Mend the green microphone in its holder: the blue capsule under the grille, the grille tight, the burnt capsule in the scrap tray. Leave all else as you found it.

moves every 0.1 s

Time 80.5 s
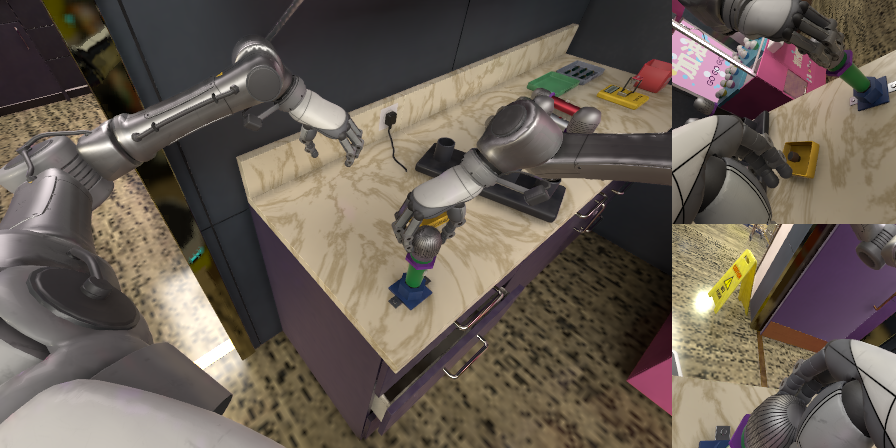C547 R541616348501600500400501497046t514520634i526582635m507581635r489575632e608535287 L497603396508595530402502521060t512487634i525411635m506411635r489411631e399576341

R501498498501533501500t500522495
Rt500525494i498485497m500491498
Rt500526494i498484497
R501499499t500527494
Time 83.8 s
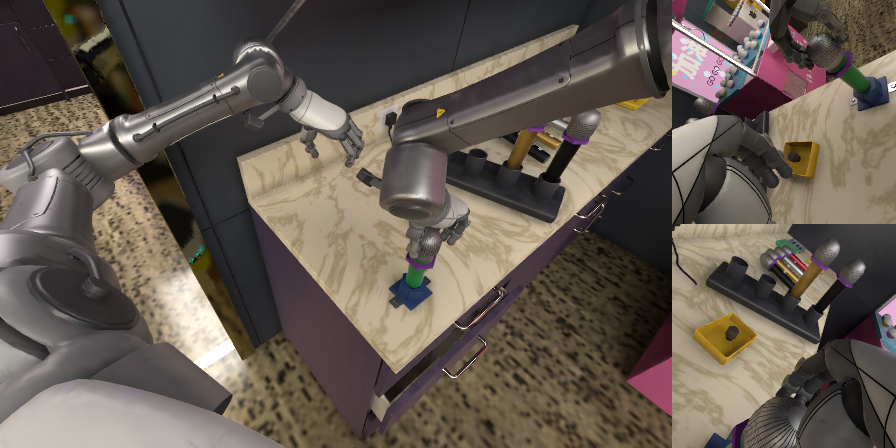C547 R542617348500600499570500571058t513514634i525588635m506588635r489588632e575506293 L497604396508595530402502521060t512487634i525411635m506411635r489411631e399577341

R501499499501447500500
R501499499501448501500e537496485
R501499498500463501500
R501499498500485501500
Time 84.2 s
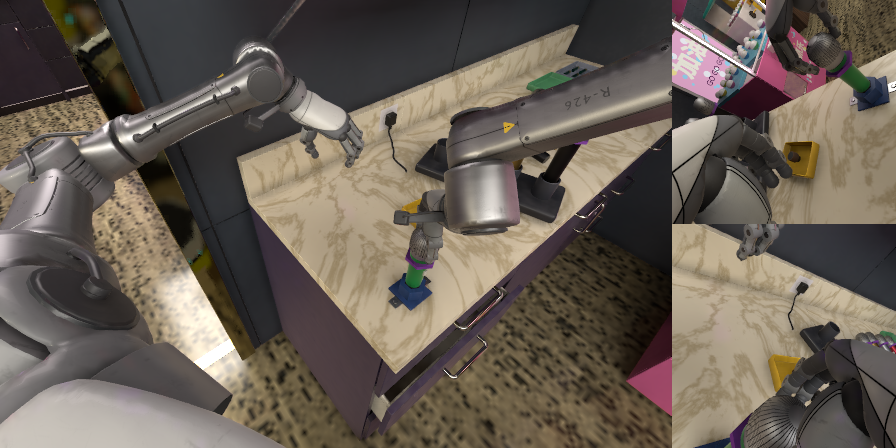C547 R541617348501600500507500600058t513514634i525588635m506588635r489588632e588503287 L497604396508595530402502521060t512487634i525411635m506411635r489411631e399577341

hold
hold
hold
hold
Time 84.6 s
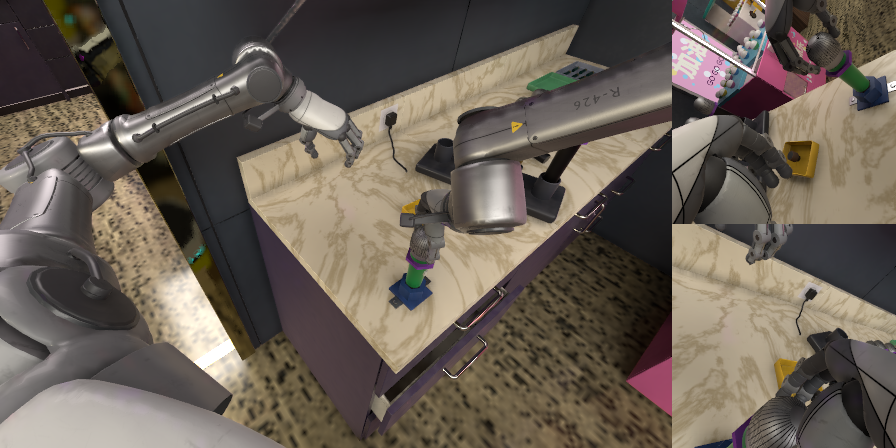C547 R541617348500600500505500600058t513514634i525588635m506588635r489588632e589503286 L497604396508595530402502521060t512487634i525411635m506411635r489411631e399577341

Rt500503500i500498500m500497500r500497500
Rt501505500i500495500m500495500r500495500
R501499499500501500500i500495500m500495500r500495500
R500499499500502500500t501504500i500495500m500495500r500495500
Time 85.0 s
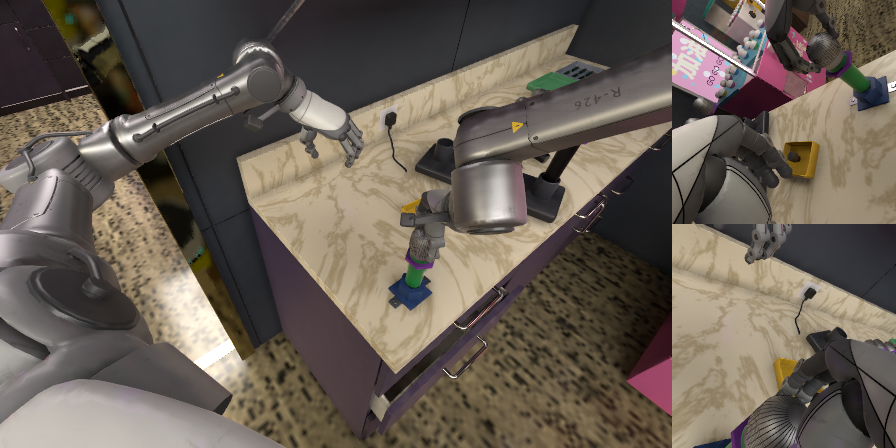C547 R542617348500600500505500600050t513518634i525584635m506584635r489584632e589503286 L497604396508595530402502521060t512487634i525411635m506411635r489411631e399577341

R500500498500505500500t500499500i500495500m500495500r500495500
R500500498500511500500t500507499m500498499r500495500
R500500498500528500500t502524495i499489498m500495498
R500499498500544500500t504539489i498481495m500491497
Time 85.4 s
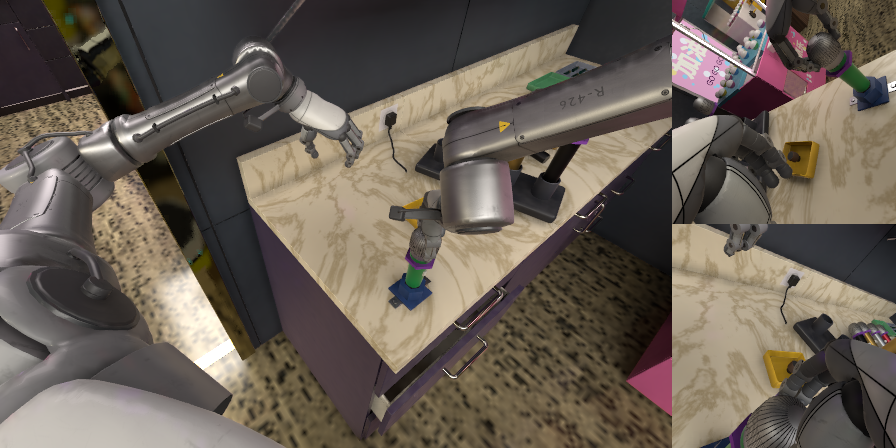C547 R541617348500600499526501597046t513519634i525582636m506581635r489578632e585504288 L497604396508595530402501521060t512487634i525411635m506411635r489411631e399577341

R500499499500552499500t504542487i498478494m500489497e463511517
R499499499500553499500t504541487i498475494m500487497r500499500
R500499499500554499500t504538488r500498500
R501500499500554499500t503534490i497478495m500488497
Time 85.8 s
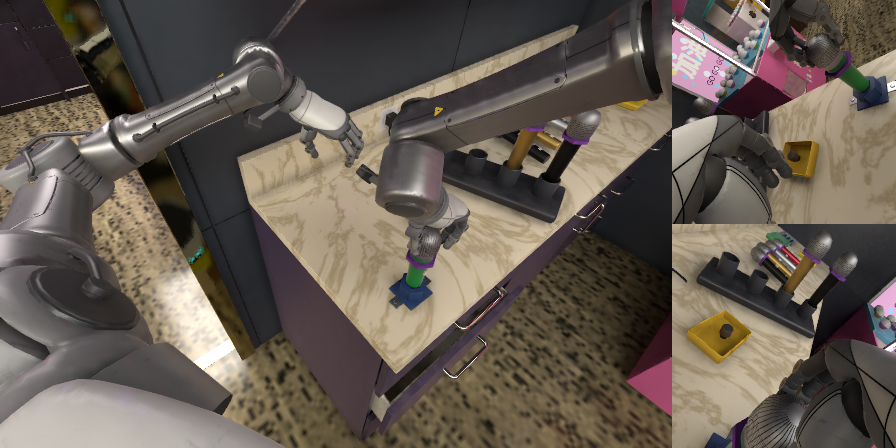C547 R542617348500600499586501550044t514521634i526582636m506581635r489577632e572509295 L497604396508595530402502521060t512487634i525411635m506411635r489411631e400577341

R501500499500553500500t502528492i497482496m500490497
R501500499501554500500t501523495i498485497m500492498
R501500499500554499500t501519496i499487497m500493498
R501500498500553499500t501517497i499488498
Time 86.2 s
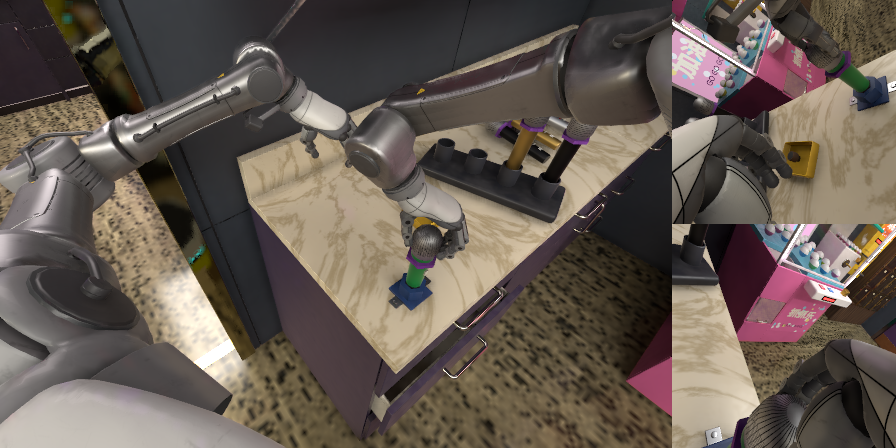C547 R542617348500600500597500474045t514520634i525582635m506581635r489576632e565522300 L497604396508595530402501521060t512487634i525411635m506411635r489411631e399577341

R501500498500553500500t501516497i498489498m500494499
R502499499500554500500t501519497i498488498
R502499499500554500500t502524495i498486497m500493498e503532504
R502500498500554500500t502527494i499484497m500492498
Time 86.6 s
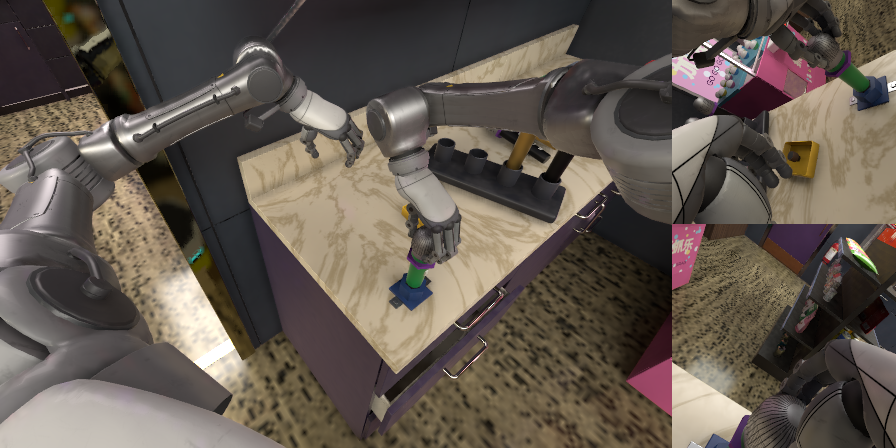C547 R542617347500600500550500413045t514520634i525582635m506581635r489576632e566535302 L497604396508595530402502521060t512487634i525411635m506411635r489411631e399577341

R501500498500553500500t502526494
R502499498500553500500t502526494
R502499498500554500500t502525494
R502499498500554501500t502525494i498485497
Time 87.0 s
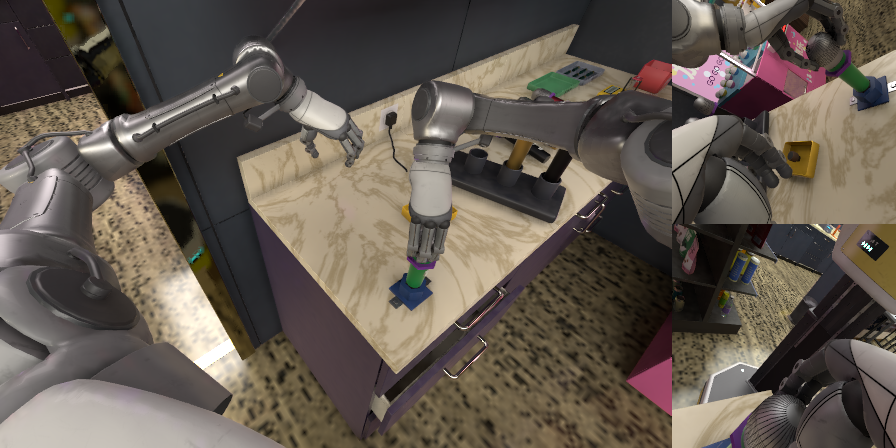C547 R541617347501600500474500403045t514520634i526582635m506581635r489576632e578542300 L497604396508595530402502521060t512487634i525411635m506411635r489411631e399577341

R502499498500554501500t502524494
R502499497500555501500t502524494
R502499498501554501500t502524494e550493477
R502499498501554501500t502524495
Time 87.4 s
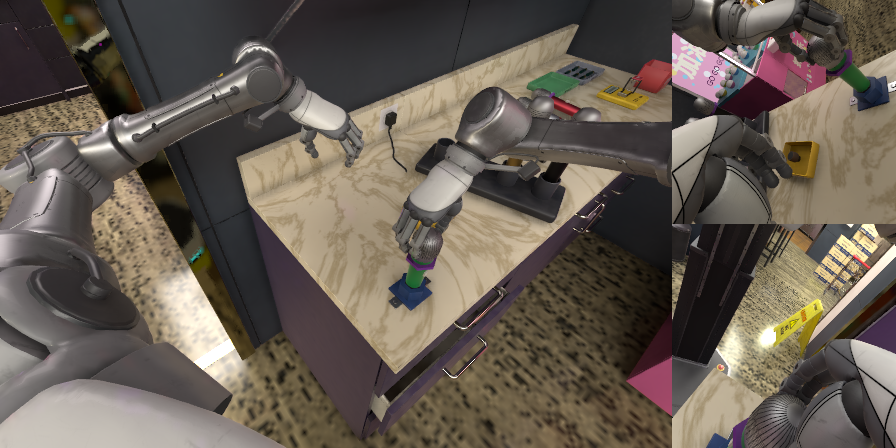C547 R541617347501600500413501450045t514520634i526582635m506581635r489576632e599540292 L497604396508595530402502521060t512487634i525411635m506411635r489411631e399577341

R501499498500554501500t502524495
R501499498500551501500t502524494
R501499498501533501500t502524495
Rt501523495
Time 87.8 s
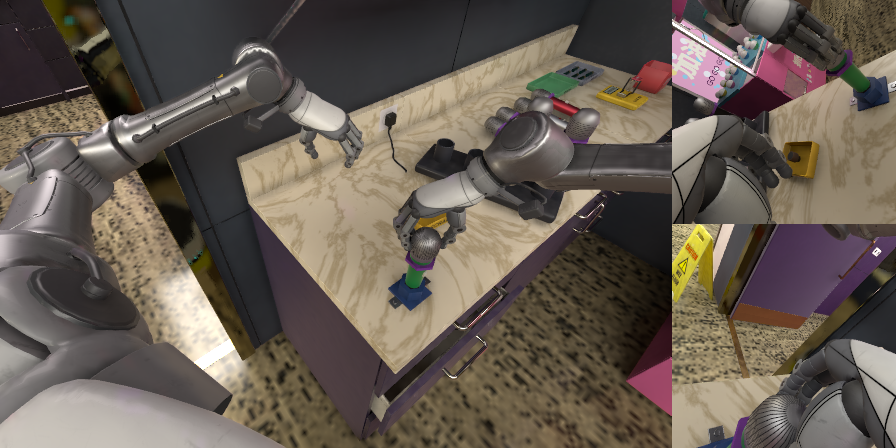C547 R541617348501600499401501515045t514520634i525582635m506581635r489576632e612533283 L496604396508595530402502521060t512487634i525411635m506411635r489411631e399577341

Rt501523495
Rt501523495i498486497
Rt501523495
Rt501523495
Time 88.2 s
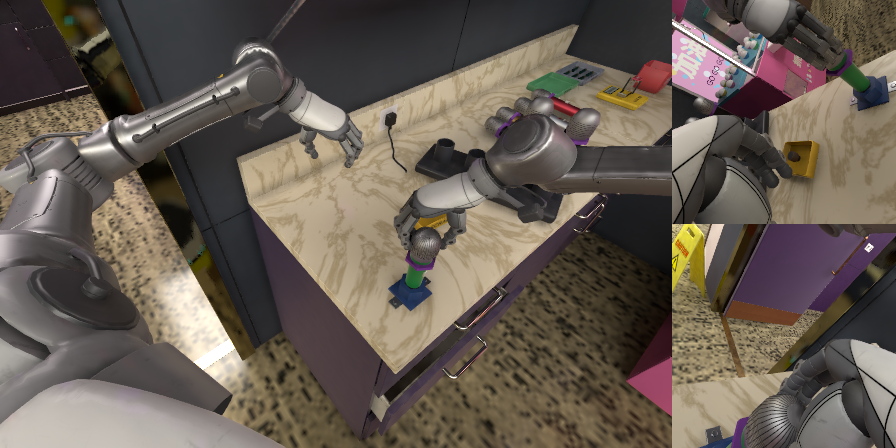C547 R541617347500600500401500516045t514520634i525582635m506581635r489576632e613533282 L497604396508595530402502521060t512487634i525411635m506411635r489411631e399577341

Rt502524494i498485497
R500499498t502524494
Rt502524494
Rt502525494i499484497
Rt502526494
Rt502526494
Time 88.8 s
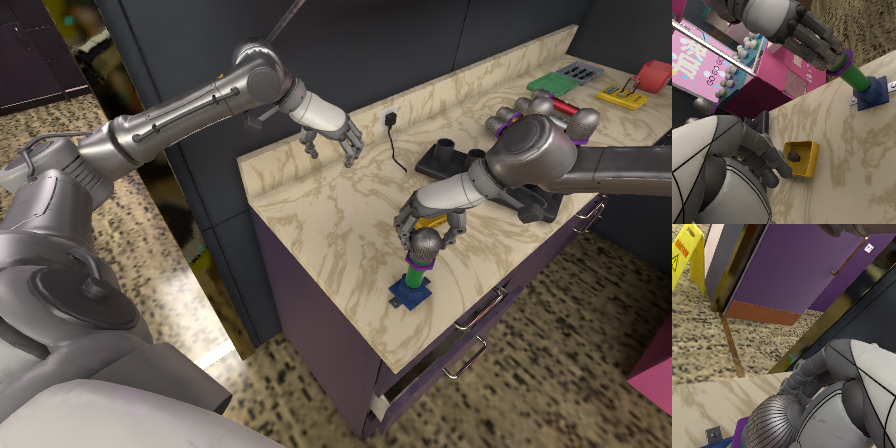C547 R541617347500600500401500516045t514520634i525582635m506581635r489576632e613533283 L497604396508595530402502521060t512487634i525411635m506411635r489411631e399577341

Rt501513498i499492499m500496499
Rt500499500i499500500m500499500
Rm500501500r500501500
R500499498500499500500i500501500
R500499498500497500500t500501500i500501500m500501500r500502500
R500499499500493500500t500499500i500501500m500501500r500502500
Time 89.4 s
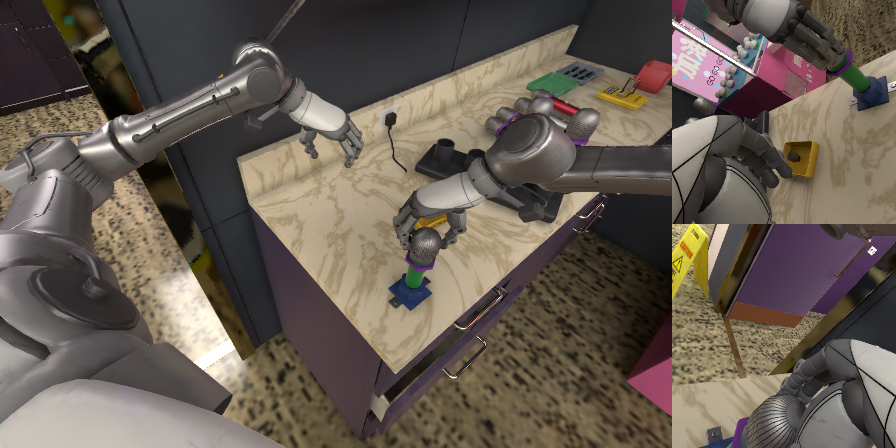C547 R541617348500600500401500513049t513518634i525584636m506583635r489578632e613533283 L497604396508595530402502521060t512487634i525411635m506411635r489411631e399577341

R500499499500481500500t499496500i500505500m500505500r500505500
R500499498500464500500t499495500m500505500r500509500
R500500498500452500500t499497500i500503500r500509500e463519526
R500499499500447500500i500499500
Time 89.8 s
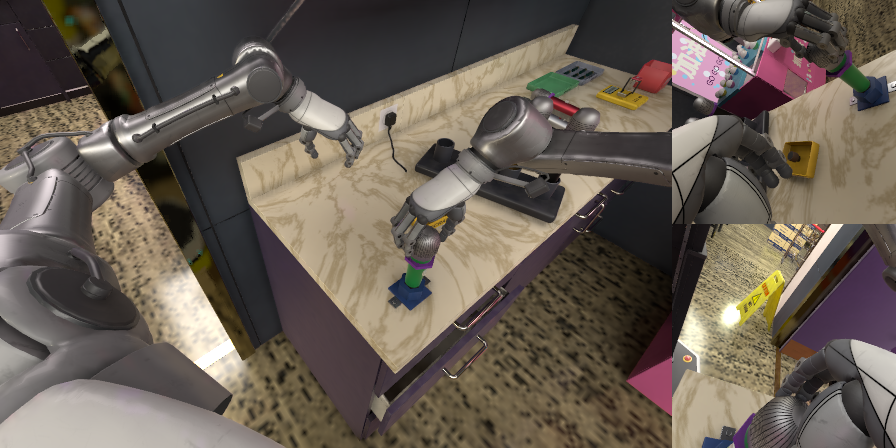C547 R541617348500600501409500459058t513514634i525588636m506588635r489587632e604539289 L496604396508595530402501521060t512487634i525411635m506411635r489411631e399576341

R499499499500446499500i500499500
R499498498500446499500
R499498497500446499500
R500499497500446499500
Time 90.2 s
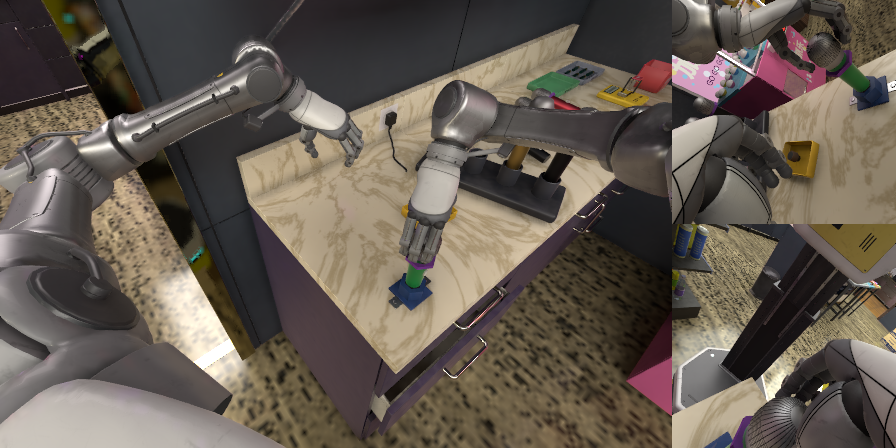C547 R541617347498600501466500406058t513514634i525588636m506588635r489588632e584543298 L497604396508595530402501521060t512487634i525411635m506411635r489411631e399576341

R500499498500447498500
R500498498500447498500
R500499498500447498500e465483504
R501499498500446499500
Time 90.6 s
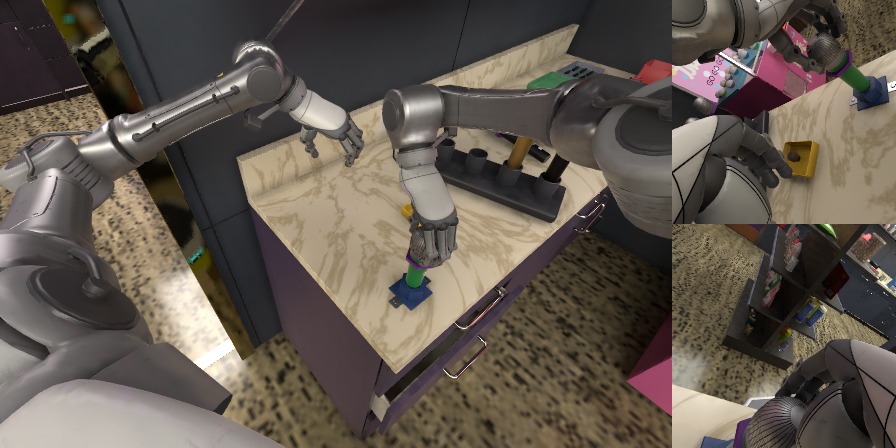C547 R541617347499600500542500409058t513514634i525588636m506588635r489588632e569538302 L497603396508595530402502521060t512487634i525411635m506411635r489411631e399576341

R501498498501446499500
R501498498501447499500
R501498498501447499500
R501498498500447499500
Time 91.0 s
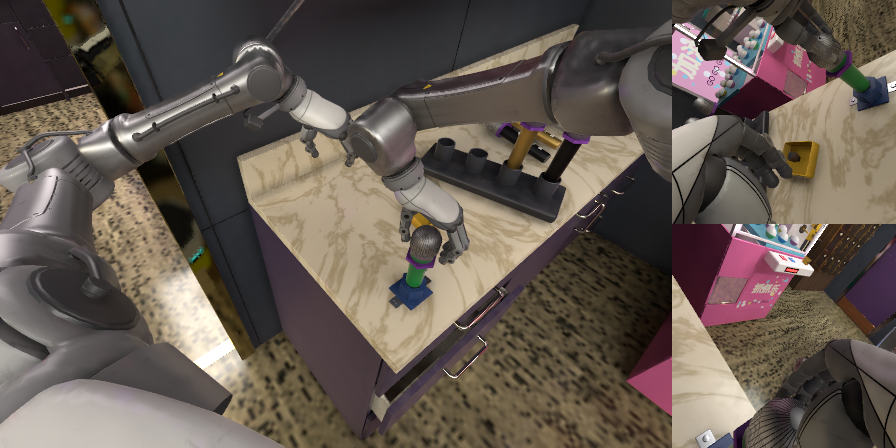C547 R542616348500600500594500467058t513514634i525588636m506588635r489588632e565525300 L497603396508595530402502521060t512487634i525411635m506411635r489411631e399576341

R500499498500446499500e503470492
R500499498500447500500
R500498498500448500500
R500498498501448500500
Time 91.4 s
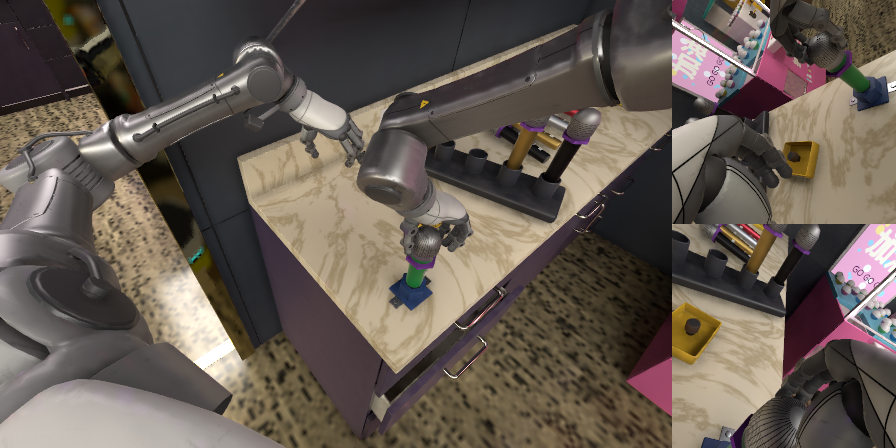C547 R542617348500600499590500544058t513514634i525588636m506588635r489588632e570512296 L497604396508595530402502521060t512487634i525411635m506411635r489411631e399577341

R501499498501447501500e525479486
R501499498500448501500
R501498498500448500500
R501498498500447500500
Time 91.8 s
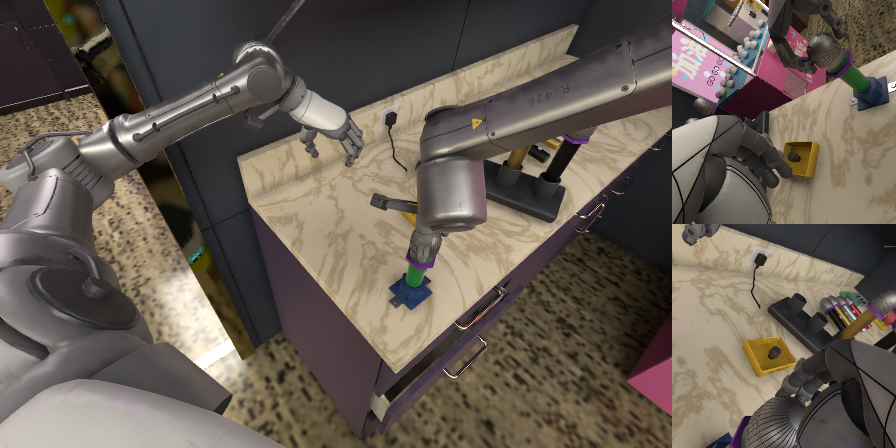C547 R541616348501600499532500595058t513514634i525588636m506588635r489588632e582504290 L497604396508595530402502521060t512487634i525411635m506411635r489411631e399577341

R501499498500459501500
R502500499501481501500
R501500499
R499499499500500501500
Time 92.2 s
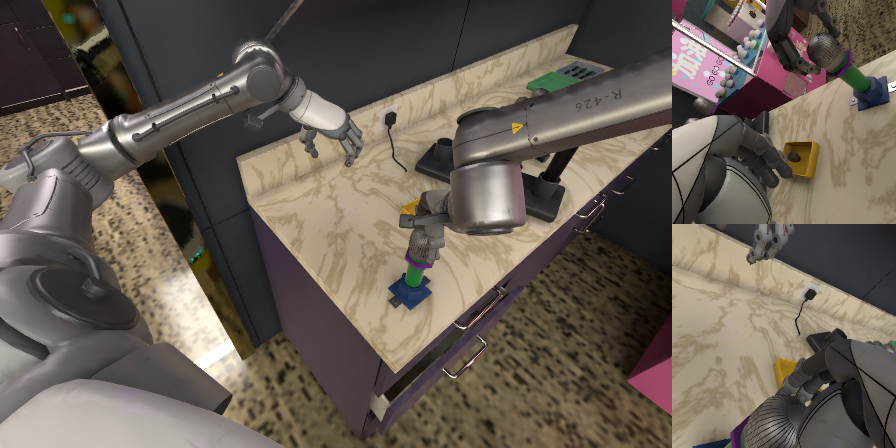C547 R541617348501600500504500600058t513514634i525588636m506588635r489588632e590504286 L497604396508595530402502521060t512487634i525411635m506411635r489411631e399577341

hold
hold
hold
hold
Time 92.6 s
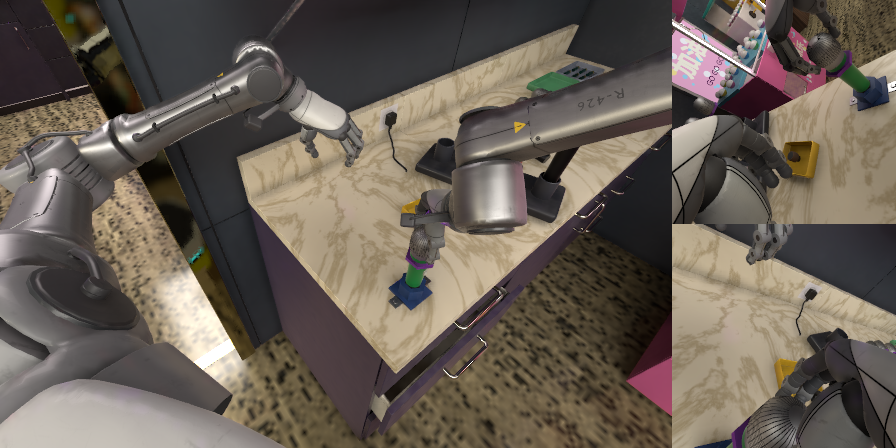C547 R541616348500600500504500600058t513514634i525588636m506588635r489588632e590504286 L497604396508595530402502521060t512487634i525411635m506411635r489411631e399577341

R501499498500501500500t500502500i500498500m500498500r500498500
Rt501505500i500495500m500495500r500495500
R500499498500501500500t501509500i500492500m500491500r500491500
R500500498500501500500t502510500i500490500m500490500r500490500
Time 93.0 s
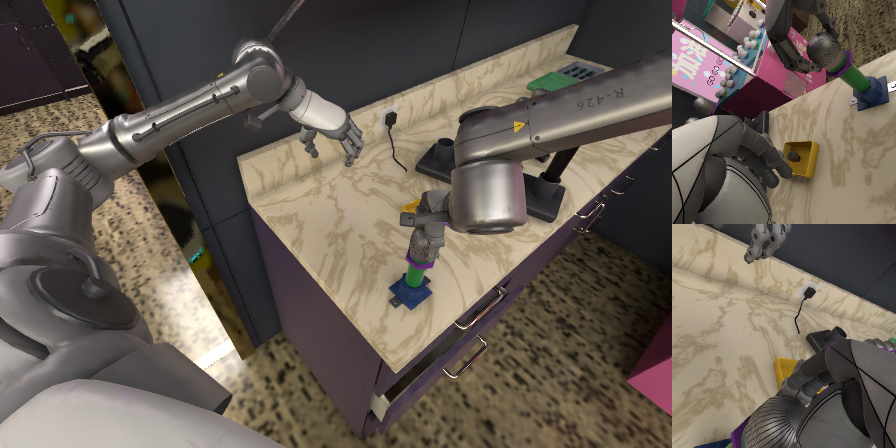C547 R541616347500600500506500600048t513518634i525583636m506582636r489581632e590504286 L497604396508595530402502521060t512487634i525411635m506411635r489411631e399577341

R500500499500505500500t500505499i499496499m500499499r500495500e494500503
R500500498500511500500t501522495i499489497m500496498
R500500498500527500500t504537489i498481495m500492497
R500499499500543500500t504541486i498477494m500489497
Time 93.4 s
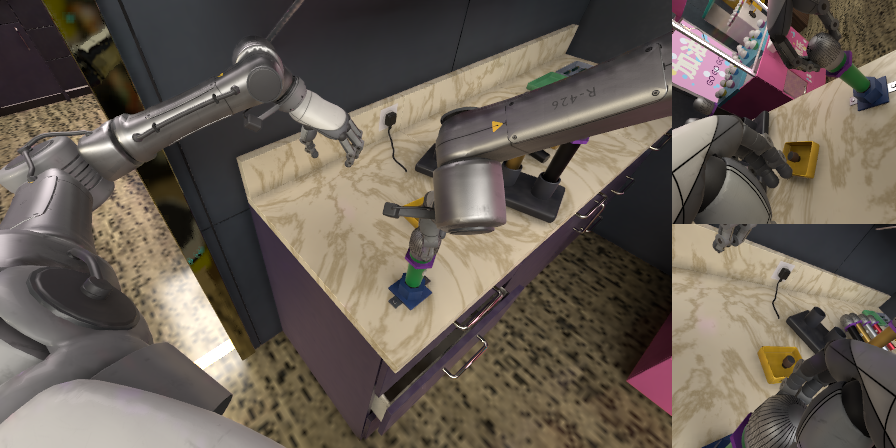C547 R541617348499600499534501594045t514521634i525582635m506581635r489578632e586504288 L497604396508595530402501521060t512487634i525411635m506411635r489411631e399577341

R500499500500550499500t504541486i497474493m500487496r500499500e463510517
R499499499500552499500t504540486m500486496r500497500
R500499498500552499500t504540486
R501499498500552499500t504540486
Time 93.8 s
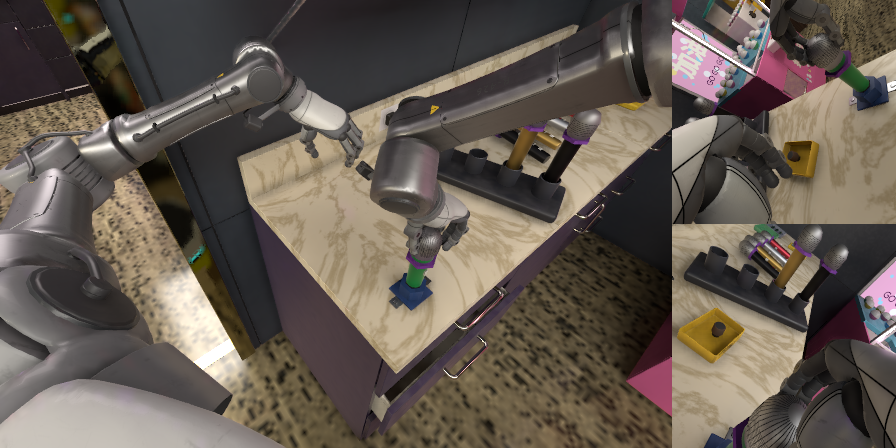C547 R542617347500600499589500545044t514521634i525582635m506581635r489575632e573509294 L497604396508595530402502521060t512487634i525411635m506411635r489411631e400577341

R501499499500552500500t504540486
R501499499501553500500t504540486
R501499498500552499500t504540486
R501499498500552499500t504540486
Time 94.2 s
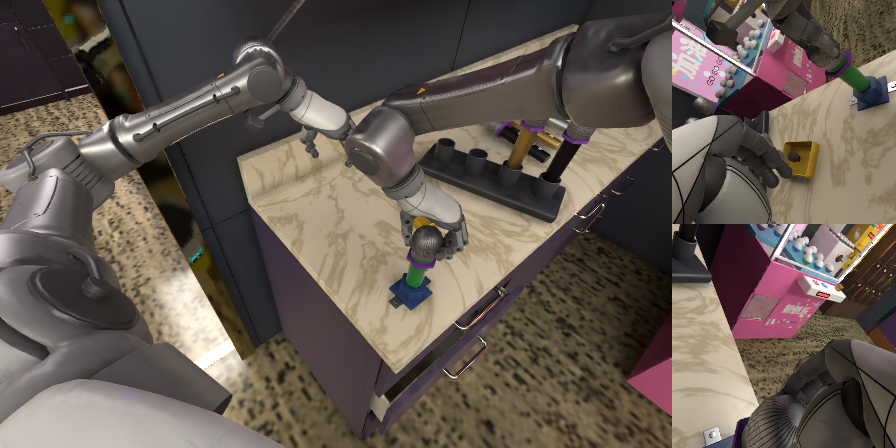C547 R542617347500600500596500470044t514521634i525582635m506581635r489575632e566521299 L497604396508595530402502521060t512487634i525411635m506411635r489411631e399577341

R501499499500552500500t504540486
R501499499500552500500t503540486
R501499498500553500500t503540486
R501499498500553500500t503540486
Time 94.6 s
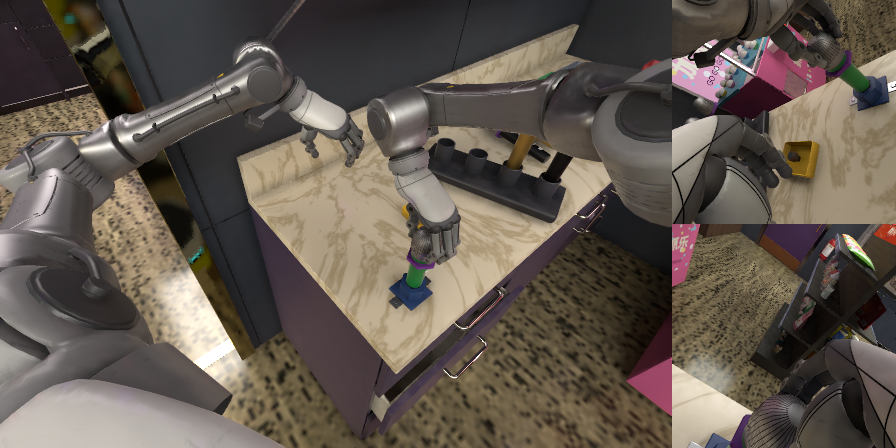C547 R541617347500600500548500412044t514521634i525582635m506581635r489575632e567535302 L497604396508595530402502521060t512487634i525411635m506411635r489411631e399577341

R501499498500552500500t503540486e513525500
R502499497500552500500t503540486
R502499497500552500500t503540486
R502499498500552501500t503540486
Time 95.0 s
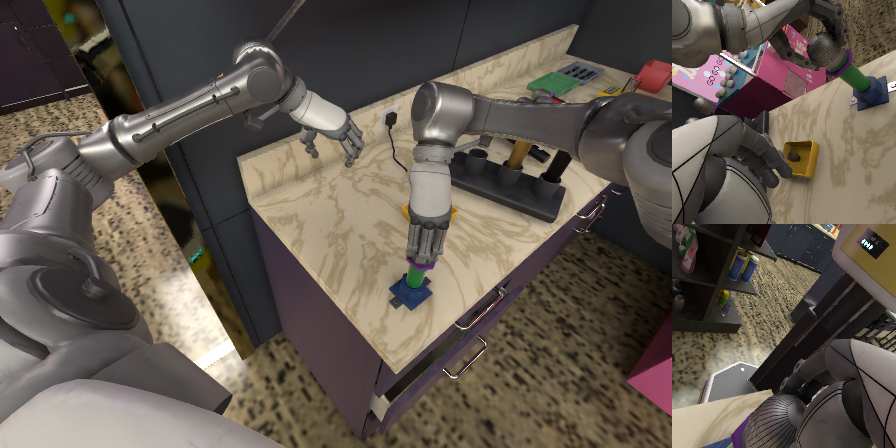C547 R541617347501600500474501403044t514521634i525582635m506581635r489575632e577542300 L497604396508595530402502521060t512487634i525411635m506411635r489411631e399577341

R502499498500552501500t503540486
R502499497500553501500t503540486
R501499497500553501500t503540486
R501499498500551501500t503540486
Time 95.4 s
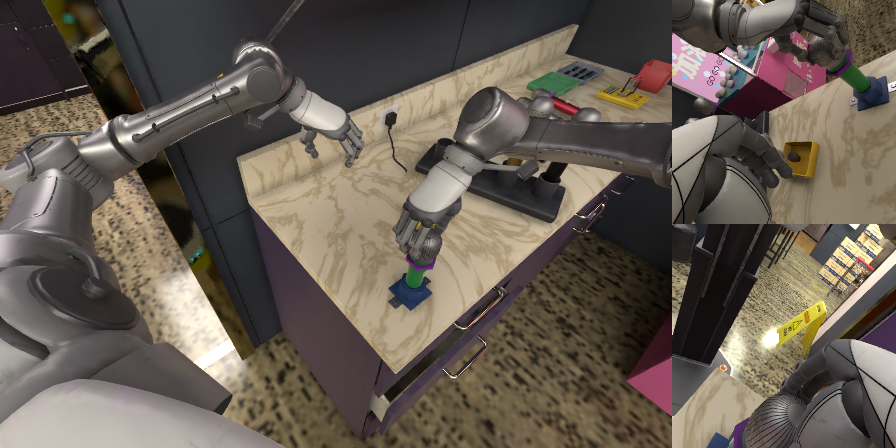C547 R541617347501600500415501448044t514521634i525582635m506581635r489575632e596541294 L497604396508595530402502521060t512487634i525411635m506411635r489411631e399577341

R501499498500541502500t503540486e534493481
R500498498501530502500t503540486
R500498498501525501500t503541486
R500498498500525501500t503541486
